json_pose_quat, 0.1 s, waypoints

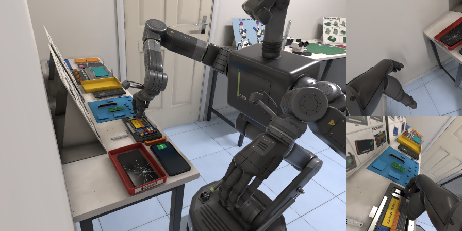R 461 -276 830, 15 0 -99, -13 -99 -2, 5, tips 17 32 106, 18 62 108, 6 43 74, -9 40 66, -21 39 60. L 453 302 939, 0 0 -100, -100 0 0, 96, tips 15 12 123, 21 -106 124, 4 -106 125, -13 -107 122, -28 -104 102. Base. Camera 815 554 1341, -47 -73 -49, -85 52 6
{"right": {"position": [0.461, -0.276, 0.830], "rotation": [0.003, -0.995, 0.067, -0.075], "gripper": 0.005, "thumb": [0.017, 0.032, 0.106], "index": [0.018, 0.062, 0.108], "middle": [0.006, 0.043, 0.074], "ring": [-0.009, 0.040, 0.066], "little": [-0.021, 0.039, 0.060]}, "left": {"position": [0.453, 0.302, 0.939], "rotation": [0.001, 0.707, -0.707, 0.000], "gripper": 0.096, "thumb": [0.015, 0.012, 0.123], "index": [0.021, -0.106, 0.124], "middle": [0.004, -0.106, 0.125], "ring": [-0.013, -0.107, 0.122], "little": [-0.028, -0.104, 0.102]}, "base": [0.000, 0.000, 0.000]}

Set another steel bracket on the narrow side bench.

{"right": {"position": [0.461, -0.276, 0.822], "thumb": [0.017, 0.033, 0.106], "ring": [-0.009, 0.040, 0.065], "little": [-0.022, 0.039, 0.059]}, "left": {"rotation": [0.000, 0.707, -0.707, 0.000]}}
